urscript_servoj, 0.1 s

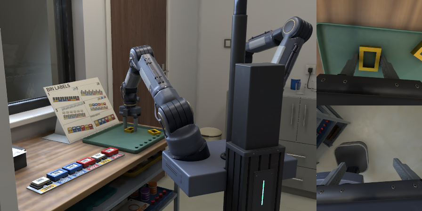R joints -14 -4 -15 111 -22 74 6, 337 -290 223, 0 0 -100, 0 -100 0, 110. L joints -5 52 -14 72 -11 56 -47, 586 239 21, 0 0 -100, -76 -65 0, 53. Torso joints 488. Base. Camera -1039 677 523, 92 -34 -22, -34 -94 0
servoj([-0.2515, -0.0682, -0.2563, 1.9392, -0.3826, 1.2879, 0.1074]) # right
rq_move(0) # right
servoj([-0.0847, 0.9148, -0.2411, 1.2541, -0.1924, 0.9728, -0.8209]) # left
rq_move(133) # left
set_torso([0.488])
set_base([0.000, 0.000, 0.0000])

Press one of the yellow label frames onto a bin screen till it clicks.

servoj([-0.0840, 0.9156, -0.2411, 1.2526, -0.1924, 0.9728, -0.8214]) # left
rq_move(177) # left
